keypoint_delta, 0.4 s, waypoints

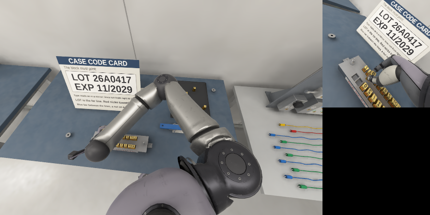R -265 545 157, -25 97 -5, -15 1 99, 3, tips 13 27 105, 13 48 106, 6 37 55, -9 35 49. Base. Head -25 59. Camera 640, 0 86 51, 100 0 0

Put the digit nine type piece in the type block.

R469509479494500520505500511t501508498i501491497m500500500r500500500 B500500500
